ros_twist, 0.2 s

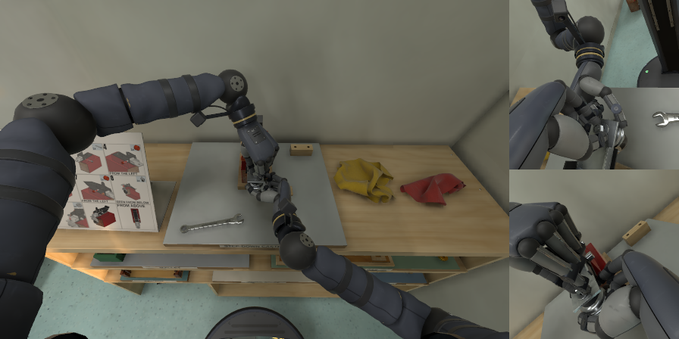R 475 -4 144, 61 75 -25, 77 -63 -1, 23, tips 14 20 124, 14 71 125, 6 45 63, -10 43 56, -22 42 51. L 476 -3 176, 0 -1 -100, 78 63 0, 2, tips 16 -35 124, 16 -59 125, 7 -45 63, -10 -42 56, -22 -42 51. Base. Head 0 50. Camera 128 0 607, 64 0 -77, 0 -100 0

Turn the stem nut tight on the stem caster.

right_twist: {linear: {x: 0.000, y: 0.000, z: 0.000}, angular: {x: 0.00, y: 0.00, z: 0.00}}
right_gripper: {position: 0.009}
right_thumb: {thumb_x: 0.000, thumb_y: 0.000, thumb_z: 0.000}
right_index: {index_x: 0.000, index_y: 0.000, index_z: 0.000}
right_middle: {middle_x: 0.000, middle_y: 0.000, middle_z: 0.000}
right_ring: {ring_x: 0.000, ring_y: 0.000, ring_z: 0.000}
right_little: {little_x: 0.000, little_y: 0.000, little_z: 0.000}
left_twist: {linear: {x: -0.001, y: 0.002, z: 0.001}, angular: {x: -0.01, y: 0.00, z: -2.01}}
left_gripper: {position: 0.000}
left_thumb: {thumb_x: 0.000, thumb_y: 0.000, thumb_z: 0.000}
left_index: {index_x: 0.000, index_y: 0.000, index_z: 0.000}
left_middle: {middle_x: 0.000, middle_y: 0.000, middle_z: 0.000}
left_ring: {ring_x: 0.000, ring_y: 0.000, ring_z: 0.000}
left_little: {little_x: 0.000, little_y: 0.000, little_z: 0.000}
cmd_vel: {linear: {x: 0.000, y: 0.000}, angular: {z: 0.00}}
head: {pan: 0.00, tilt: 0.00}
